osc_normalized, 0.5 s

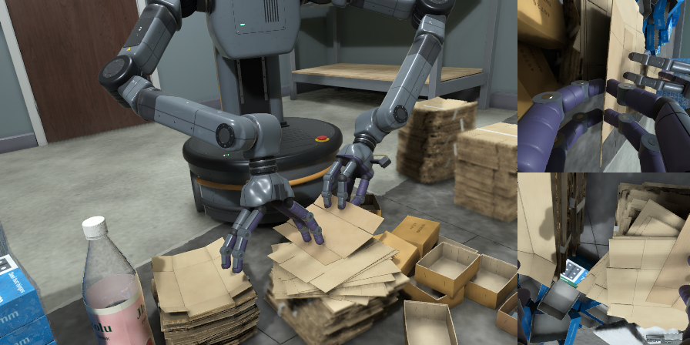R 673 -150 177, 30 -2 -95, -35 93 -13, 151, tips 22 -108 162, 22 109 162, -22 108 162, -22 -108 162. L 539 54 196, 47 -65 -60, 20 -59 78, 0, tips 22 10 175, 22 -6 174, -22 -8 175, -22 7 175. Camera 1359 -318 636, -91 20 -35, 24 97 -9

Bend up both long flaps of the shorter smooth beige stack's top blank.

[0.000, 0.000, 0.000, 0.000, 0.000, 0.000, -1.00, 0.000, 0.000, 0.000, 0.000, 0.000, 0.000, 0.000, 0.000, 0.000, 0.000, 0.000, 0.000, 0.052, -0.185, 0.296, 0.469, 0.090, -0.030, 1.00, 0.000, 0.000, 0.000, 0.000, 0.000, 0.000, 0.000, 0.000, 0.000, 0.000, 0.006, 0.006]
